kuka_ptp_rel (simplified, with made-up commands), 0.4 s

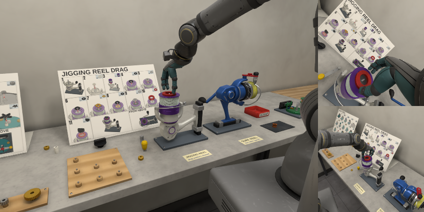R joints -49 4 -21 112 -19 28 33, 467 203 216, 1 3 -100, 98 17 2, 49, tips 13 8 104, 20 70 106, 5 69 105. Torso joints 528. Base. Camera -198 400 390, 92 -22 -33, -23 -97 -1

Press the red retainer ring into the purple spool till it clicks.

GRIP(34.4)
SET_thumb({thumb_x 0.2, thumb_y 7.2, thumb_z 0.1})
SET_index({index_x -1.0, index_y -3.2, index_z 0.0})
SET_middle({middle_x 0.0, middle_y -4.0, middle_z 0.0})
